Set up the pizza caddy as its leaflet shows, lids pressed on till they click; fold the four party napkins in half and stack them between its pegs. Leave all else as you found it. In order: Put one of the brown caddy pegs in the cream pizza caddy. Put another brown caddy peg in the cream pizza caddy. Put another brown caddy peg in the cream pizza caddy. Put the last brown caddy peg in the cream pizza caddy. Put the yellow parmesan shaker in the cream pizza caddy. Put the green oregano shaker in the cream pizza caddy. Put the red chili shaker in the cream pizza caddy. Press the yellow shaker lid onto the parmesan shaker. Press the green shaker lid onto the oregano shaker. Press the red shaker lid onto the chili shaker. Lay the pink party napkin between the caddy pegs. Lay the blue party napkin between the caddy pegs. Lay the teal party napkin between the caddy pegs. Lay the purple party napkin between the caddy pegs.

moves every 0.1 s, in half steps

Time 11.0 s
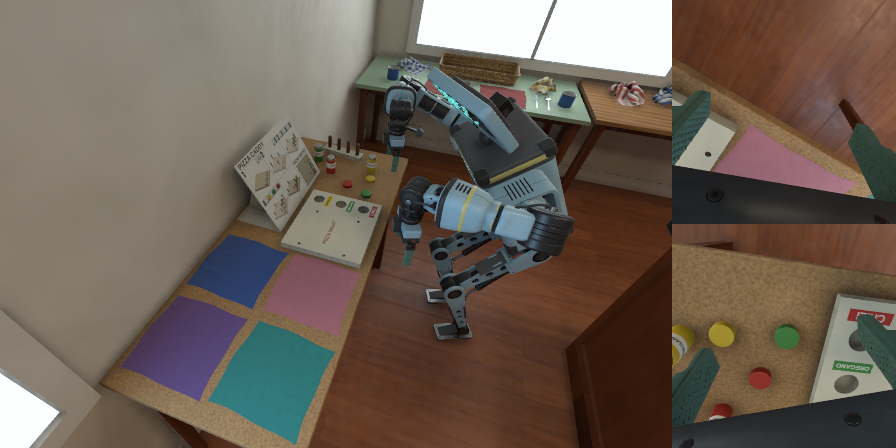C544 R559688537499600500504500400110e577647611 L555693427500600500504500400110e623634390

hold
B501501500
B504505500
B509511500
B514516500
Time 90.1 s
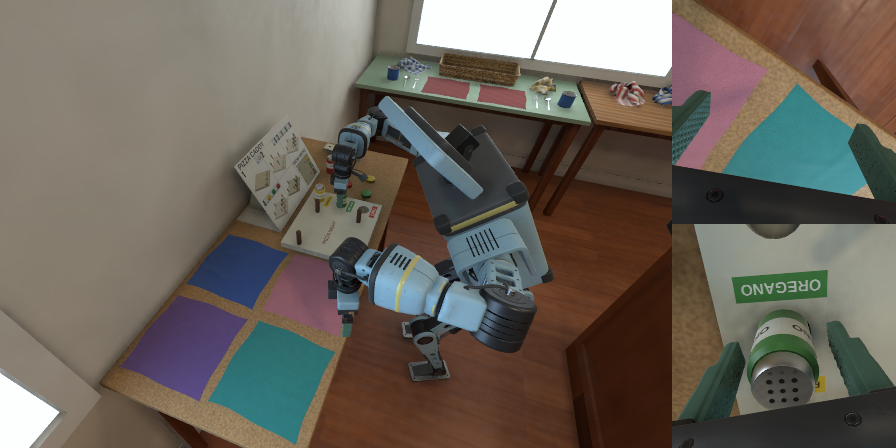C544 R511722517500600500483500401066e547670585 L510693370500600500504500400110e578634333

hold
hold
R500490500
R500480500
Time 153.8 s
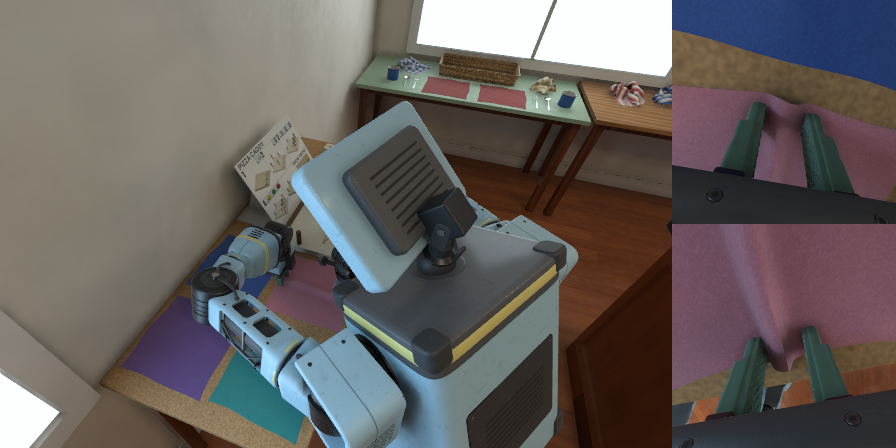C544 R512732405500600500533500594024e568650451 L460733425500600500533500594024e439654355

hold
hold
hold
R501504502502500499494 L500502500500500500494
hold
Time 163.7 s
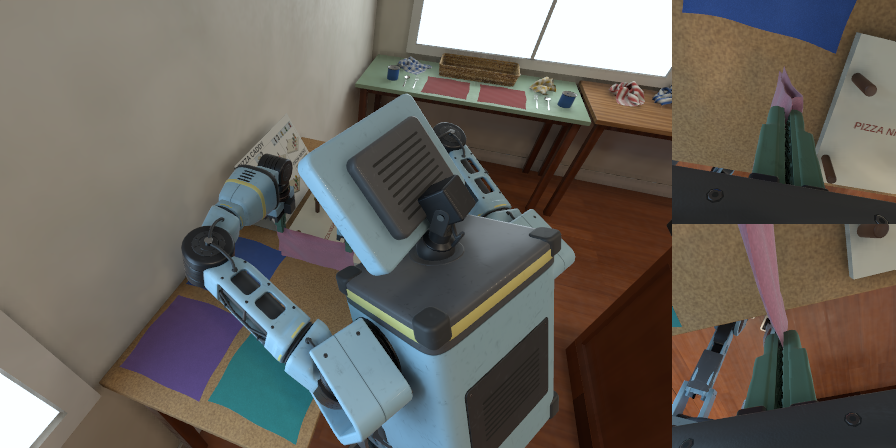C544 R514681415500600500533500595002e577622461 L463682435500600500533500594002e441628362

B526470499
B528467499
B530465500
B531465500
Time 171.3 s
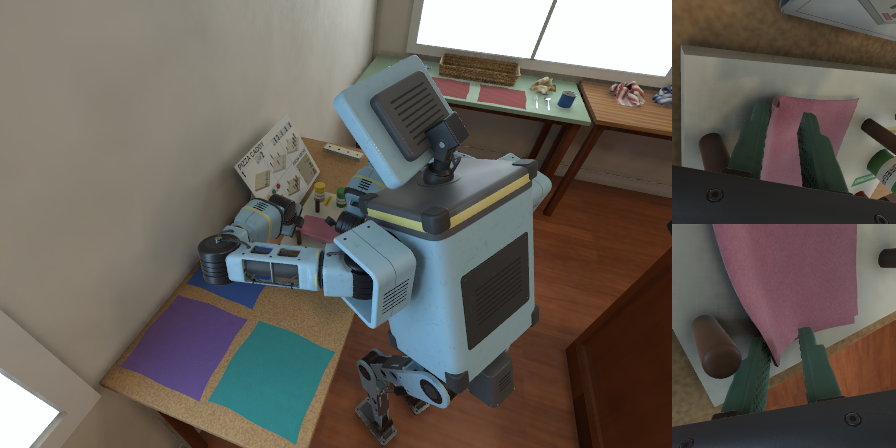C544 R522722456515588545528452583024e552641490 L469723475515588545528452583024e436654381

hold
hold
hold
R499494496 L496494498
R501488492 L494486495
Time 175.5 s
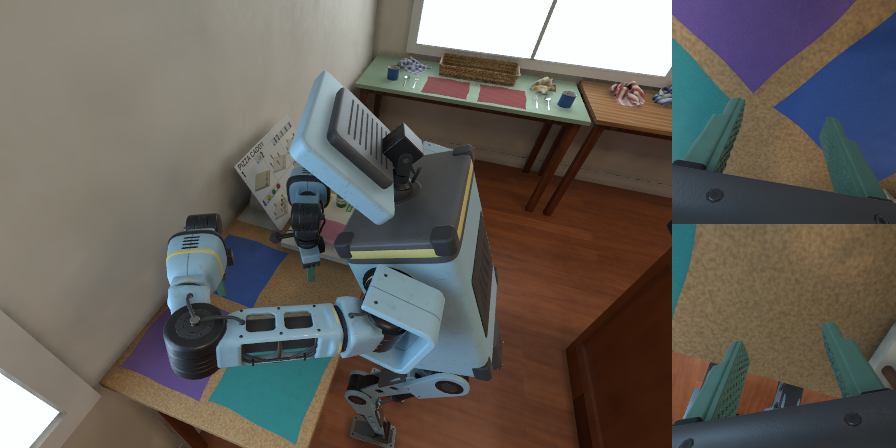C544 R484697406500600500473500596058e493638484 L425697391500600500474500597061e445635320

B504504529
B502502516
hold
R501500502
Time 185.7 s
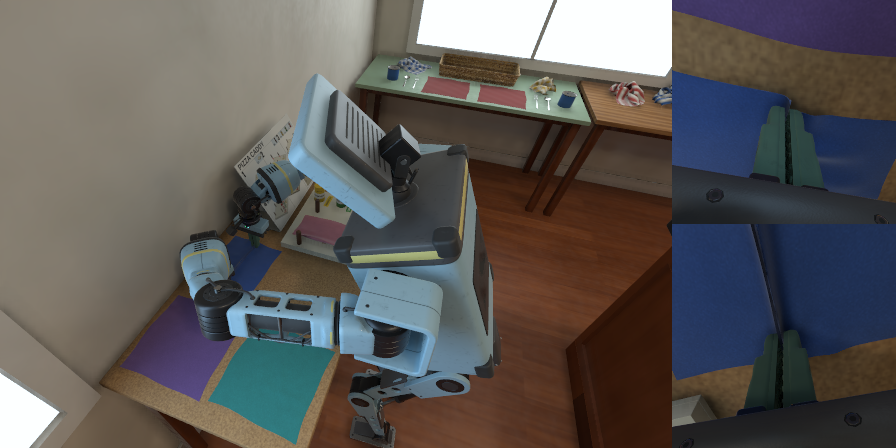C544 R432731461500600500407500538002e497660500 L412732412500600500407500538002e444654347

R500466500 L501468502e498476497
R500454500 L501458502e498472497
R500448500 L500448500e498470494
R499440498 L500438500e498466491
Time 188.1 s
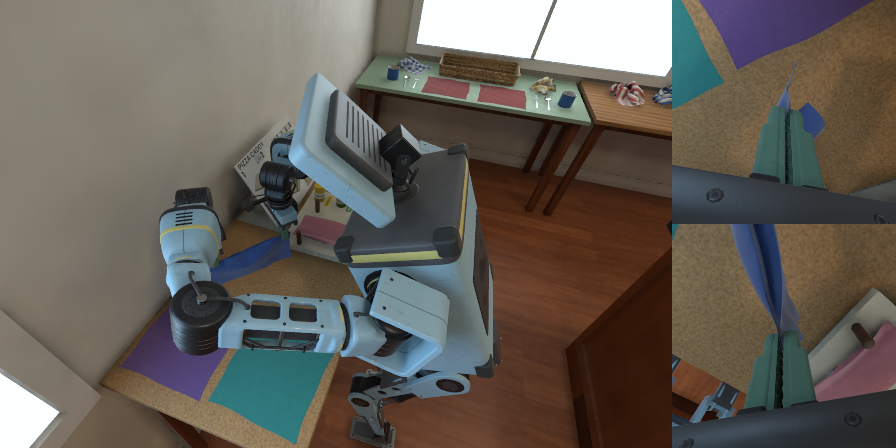C544 R467682425500600500449500586002e496630497 L422683398500600500449500586002e446629326

R538492450500524500500 L518492487500524500500e501496482
R533492453500522500500 L517492490502522499500e501496484
R529494459500520500500 L516494491502520499500
R524494465500516500500 L511494492500516500500
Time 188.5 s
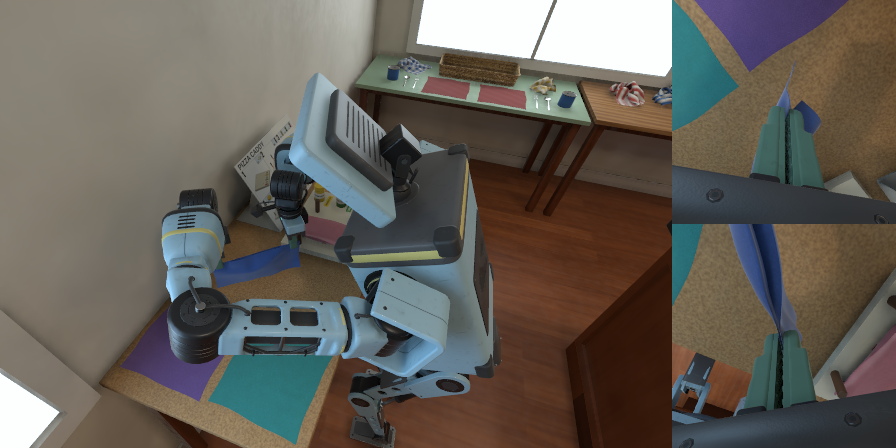C544 R474680416500600500462500593002e493626491 L425681396500600501463500593002e446628323

R519494471499512498500 L510496493500512500500
R515496479499510498500 L508496497500510500500
R508498487 L506498498
R504500492500502500500 L502500499499502498500
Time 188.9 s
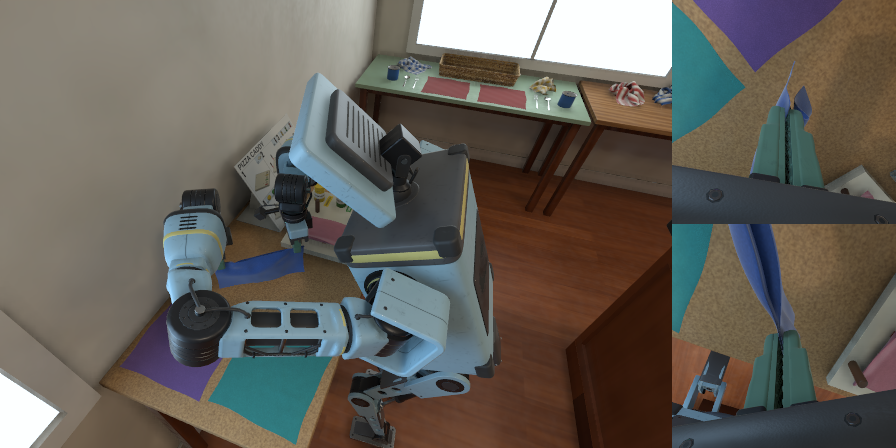C544 R477679411500600500469500595002e492625487 L427680395500600500469500595002e447628321

R502500499500502500500 L500500500
L500500500500502500500
hold
hold
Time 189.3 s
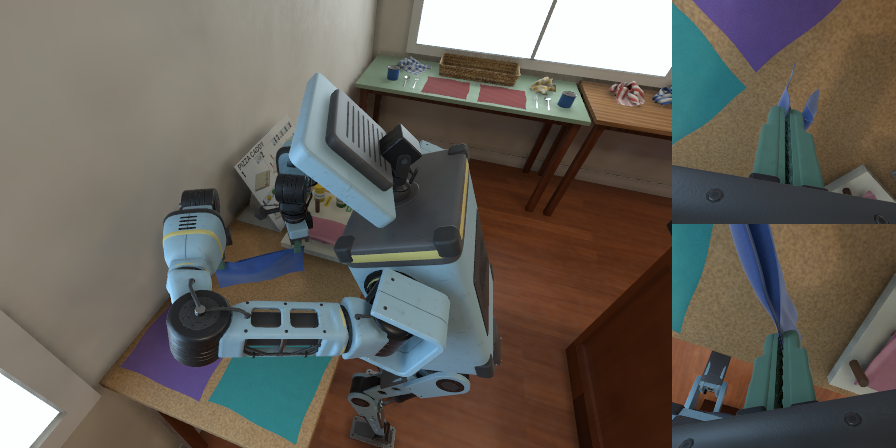C544 R477679411500600500470500595002e492625487 L427680395500600500470500595002e447628321

hold
hold
hold
hold
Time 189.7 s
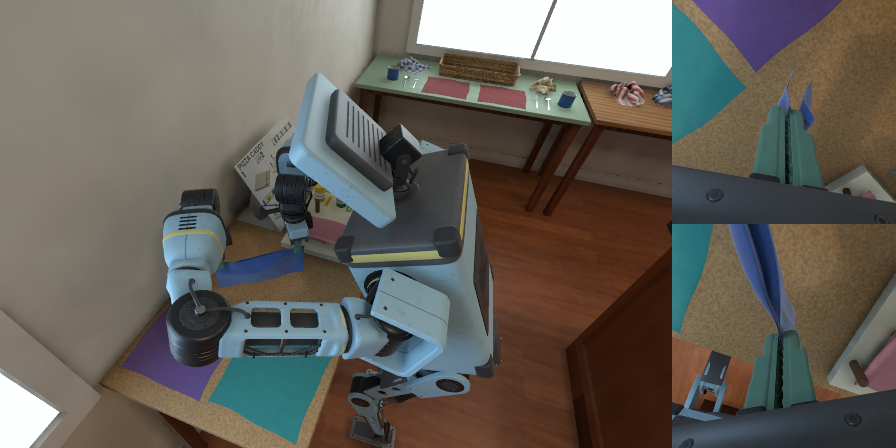C544 R477679411500600500470500595002e492625487 L427680395500600500470500595002e447628321

hold
hold
hold
hold
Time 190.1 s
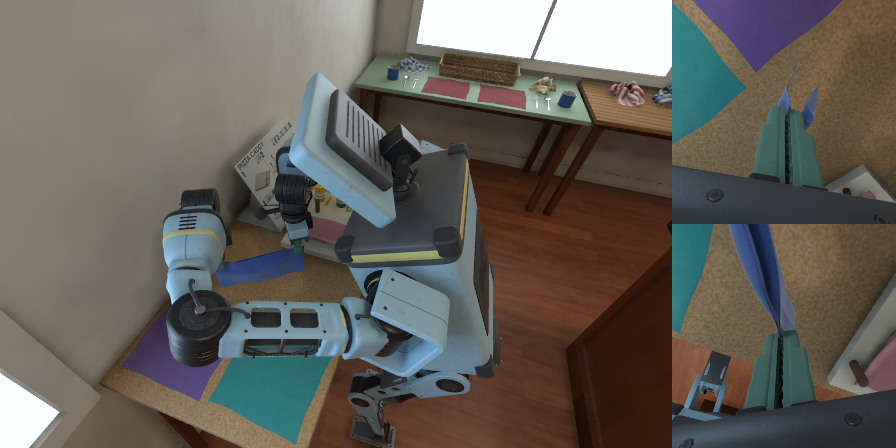C544 R477679411500600500470500595002e492625487 L427680395500600500470500595002e447628321

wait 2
B499499497
B498498488
B497497475
B495496462
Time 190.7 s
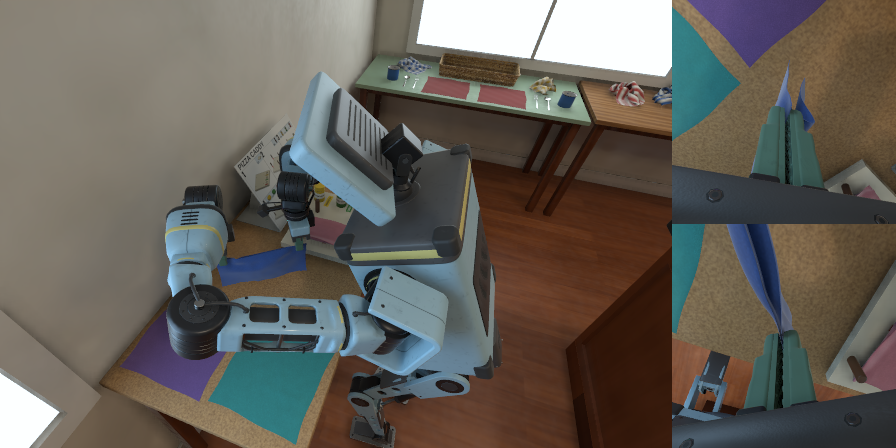C544 R479679415500600500473500596002e496625490 L428680401500600500474500597002e445628326

B494494451
B492493442
B491493434
B490492429
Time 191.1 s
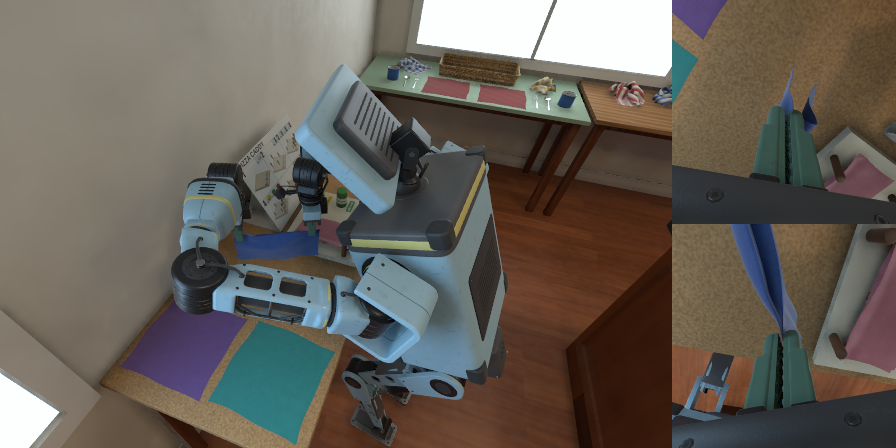C544 R488679430500600500491500600002e519625501 L436680425501600500491500600002e440628349

B490491427
B490491427
B490492428
B491493432
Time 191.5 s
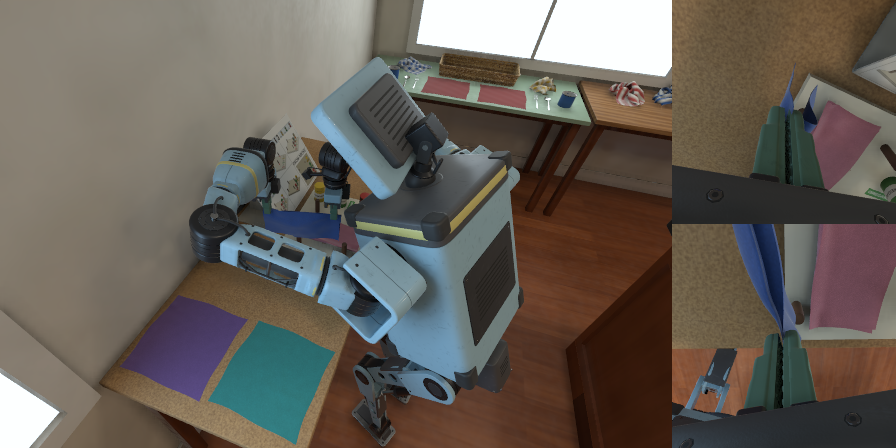C544 R503679446500600500510500599002e550625510 L450680451500600500511500599002e439628379

B492493439
B493494448
B494495458
B496497470
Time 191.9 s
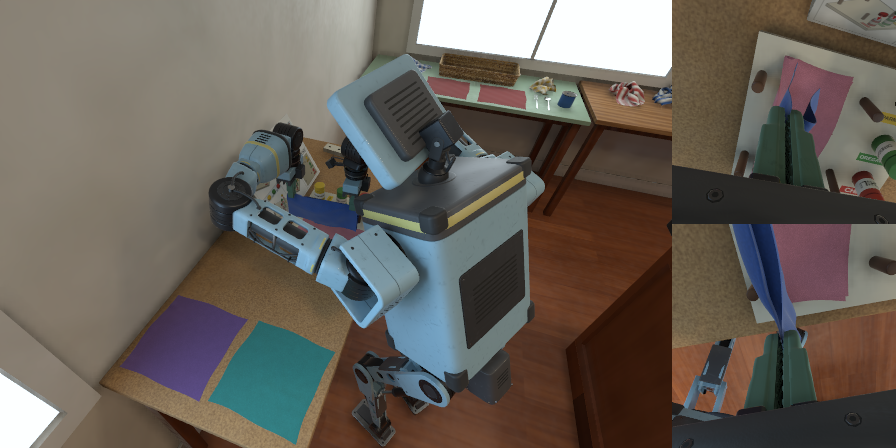C544 R519679457500600500529500596002e574625511 L468680473500600500530500595002e443628401

B498498483
hold
hold
hold
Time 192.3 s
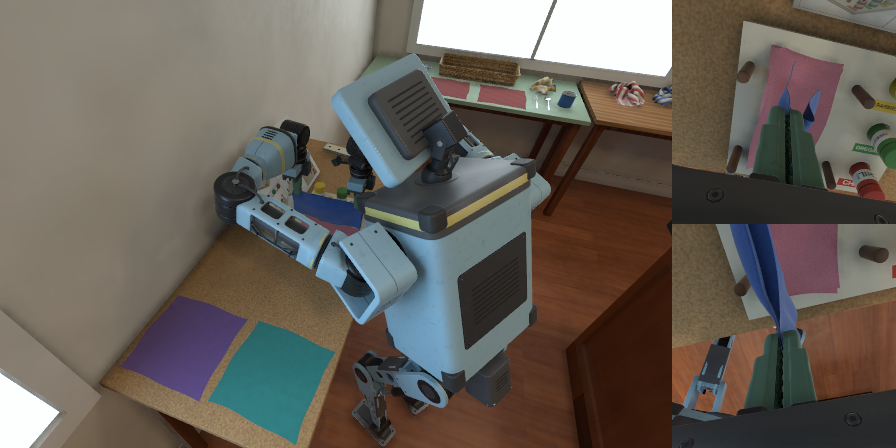C544 R521679459500600500532500595002e578625511 L471680476500600500533500595002e444628404

hold
R500500500
hold
hold
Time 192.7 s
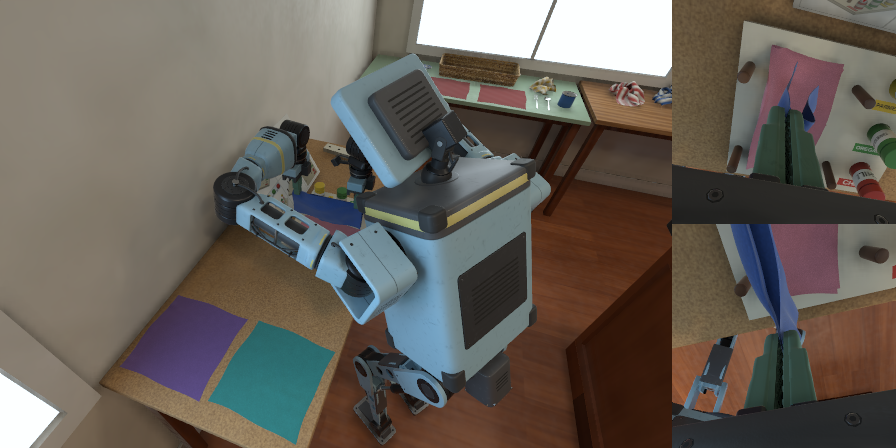C544 R521679459500600500532500595002e578625511 L471680476500600500533500595002e444628404

hold
hold
hold
hold
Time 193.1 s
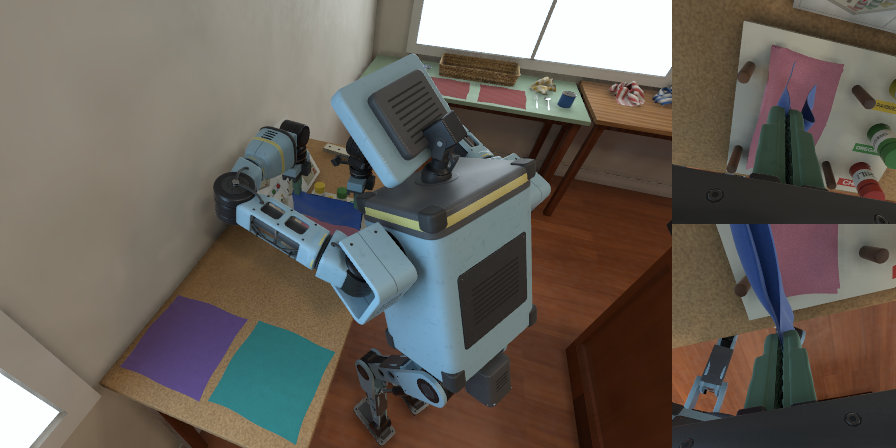C544 R521679459500600500532500595002e578625511 L471680476500600500533500595002e444628404

hold
hold
R501500504 L502500506
R504502509 L504502512
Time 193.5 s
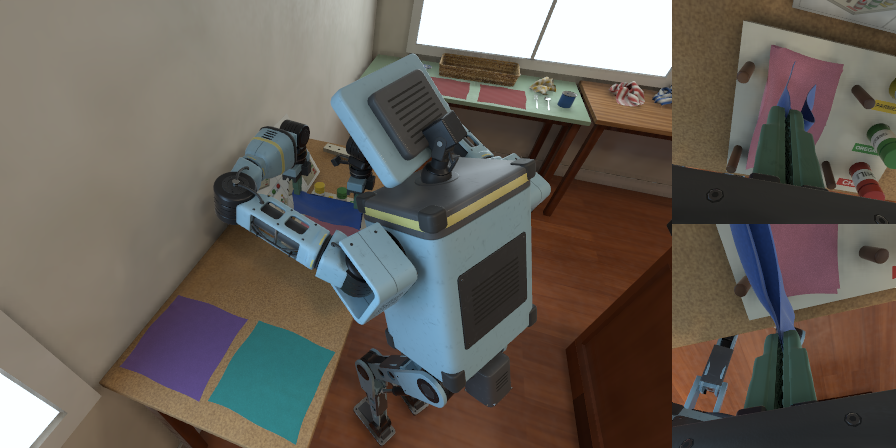C544 R521679459500600500532500595002e578625511 L471680476500600500533500595002e444628405

R507504517 L506504518
R509506523 L508506524
R510506530 L511508532
R513508535 L513508538
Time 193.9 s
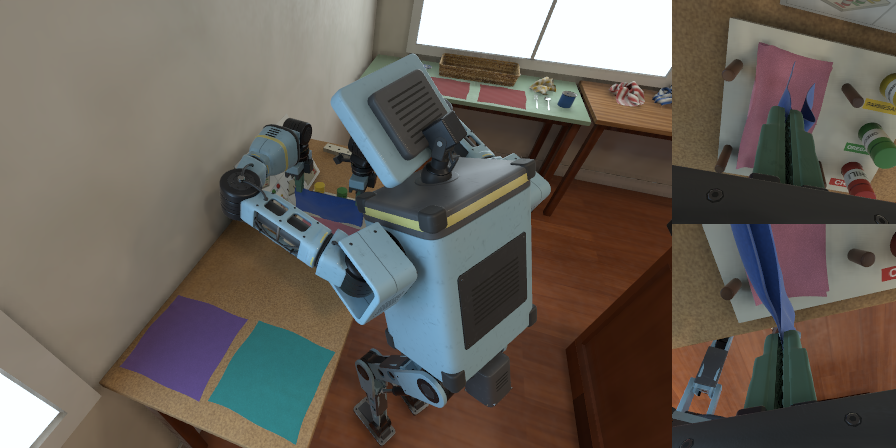C544 R523680464500600500532500595002e582626514 L473682482501600500533500595002e446629410

R515508537 L512508540
R513508538 L512510540501498502500
R512514536 L511516539
R511520532 L509522533
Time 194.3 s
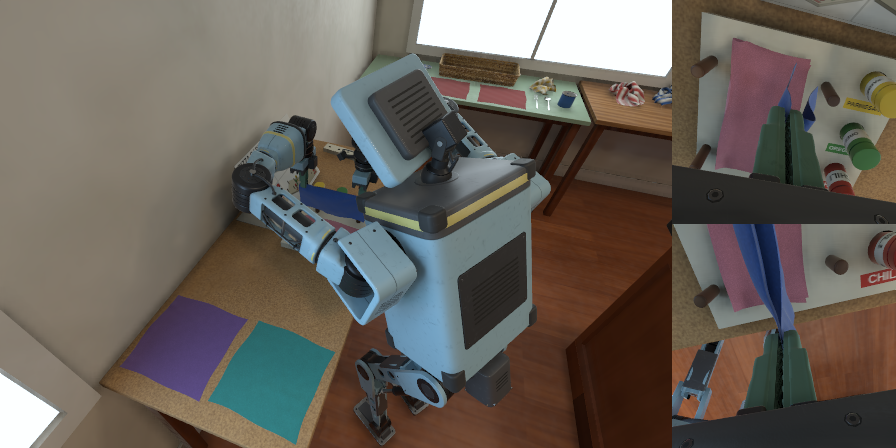C544 R526683472500600500532500595002e589629518 L476684490500600500532500595002e451630418

R509530518 L507530520
R503538508 L503536508e503512508
R501538504502500499500 L501538504502500499500e500514503
R502536506504500499500 L501536504e498516501
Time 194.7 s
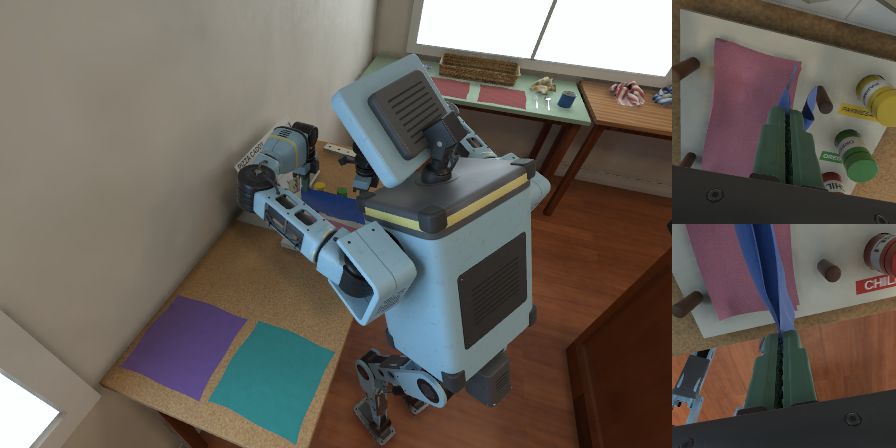C544 R527690475501600500532500595002e590633519 L477692493500600500532500595002e453634421

R503534508504500499500 L503534508504500499500
R504532509504500499500 L504532509506500498500
R503532508506500498500 L502530509508502497500
R502530503509500496500 L501530504510502497500
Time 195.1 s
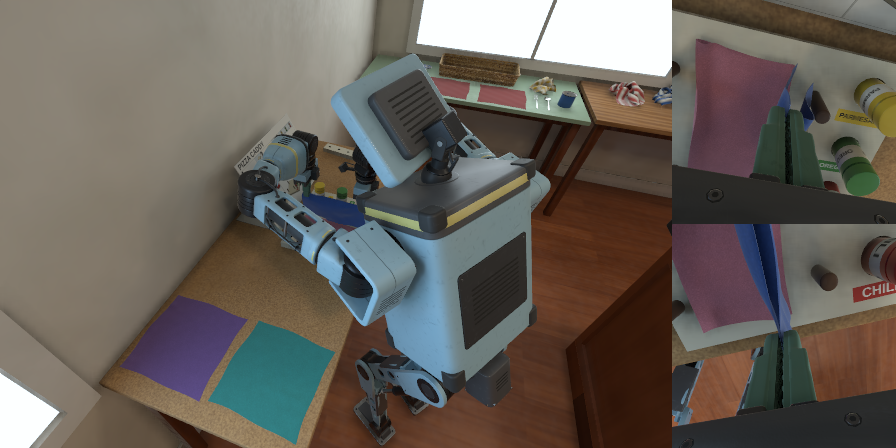C544 R528698477501600504532496595002e590636519 L477699495502600504532496595002e452638420

R499526496512500496500 L498526494510500497500
R495520486512500496500 L494522485512500496500
R493518480512500496500 L493518480512500496500
R492518479512500496500 L493518480511500494500
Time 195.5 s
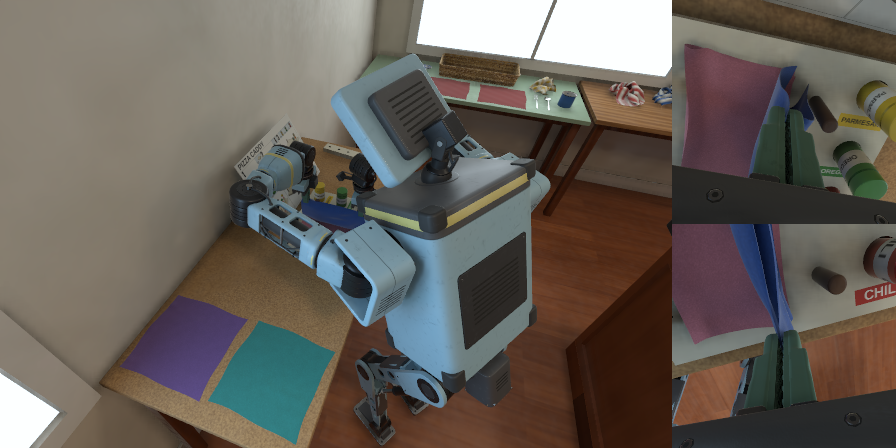C544 R527703475504599513532486594002e583637516 L476704493504599513532487594002e447641414

R493518480512500496500 L493516480511500494500
R495516479512500496500 L493518478512500496500
R495516479512500496500 L493518478512500496500
R493518480512500496500 L492518479512500496500e479508458
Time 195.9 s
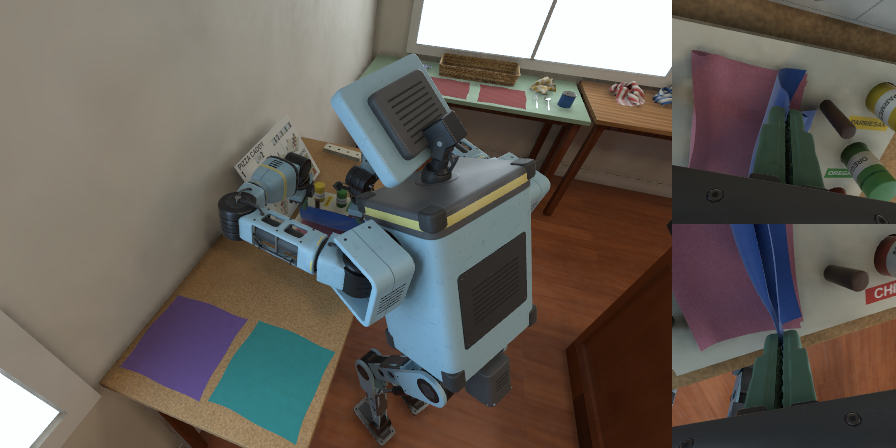C544 R525707470507597522531477592002e575637512 L475708488507597522531477592002e442645406

R492518479512500496500 L493518480512500496500e481508461
R492520479512500496500e461500471 L492520479511500494500e483512463
R495522479509500496500 L492522479509500496500
R493520480508500497500 L493520480508500497500
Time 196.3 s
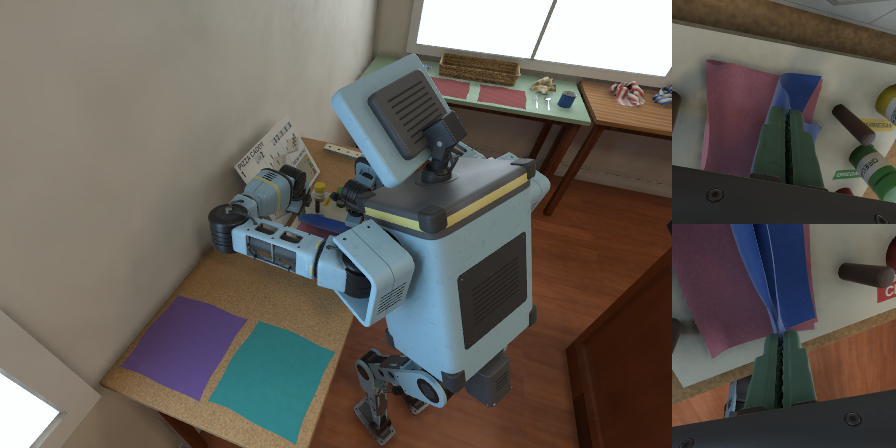C544 R524710466510595529531469590002e566638506 L473712484510595529530470590002e438647397

R493522480506500498500 L496522481508500497500
R493522480506500498500 L494522482508500497500
R494522482508500497500 L493522480506500498500
R494520482509500498500 L493522480506500498500
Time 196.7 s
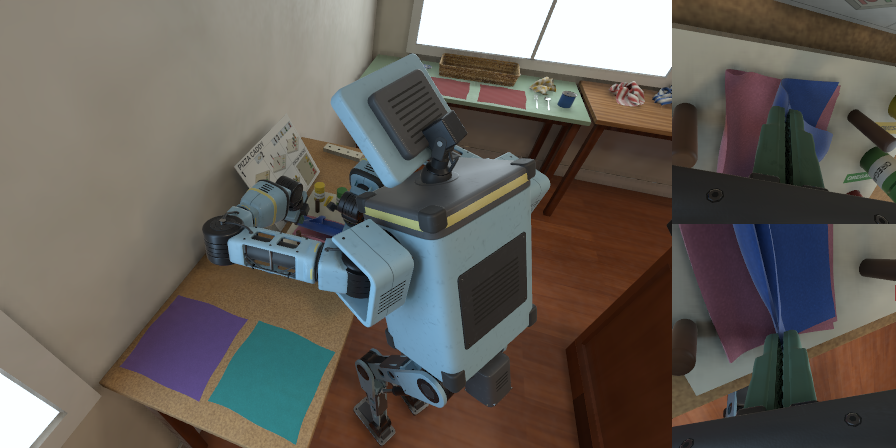C544 R522716461512593535530463588002e560641501 L472717479512593535529463588002e436650391

R494520482507498500500 L494522482508500497500
R495520484506498498500 L494518485506500498500
R496514488 L496514488504500499500
R497508492503500500500 L497510492504500499500
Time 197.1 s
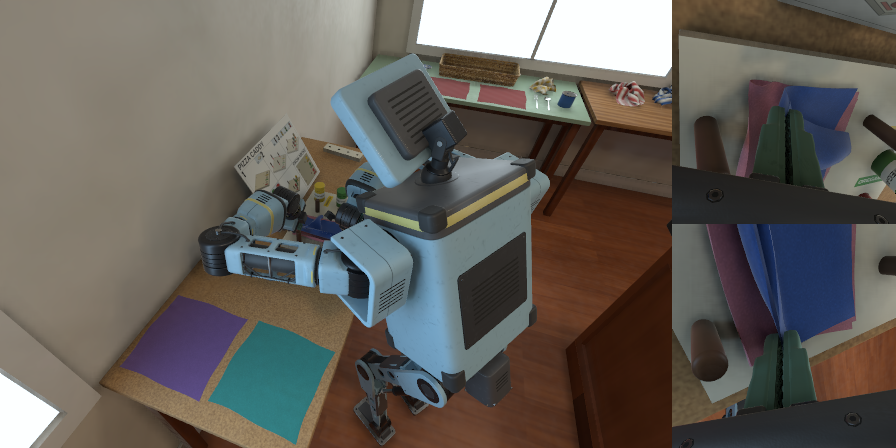C544 R521720457513591539529459587002e556644496 L471721476513591539529459587002e435653385

R498506497502500499500 L499506496
hold
R500500500
hold
